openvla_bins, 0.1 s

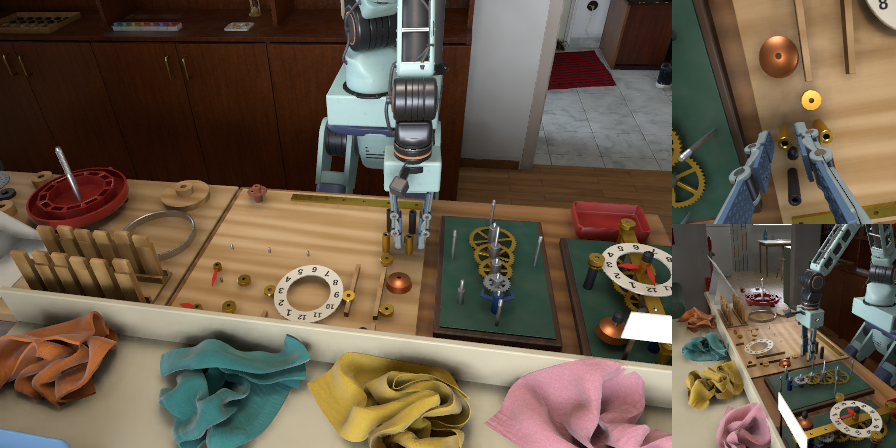R 141 24 988, 6 79 62, -99 -2 13, 29. Base. Camera 681, -6 -79 -61

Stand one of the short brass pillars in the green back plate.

128 128 128 128 128 128 15 128 128 128
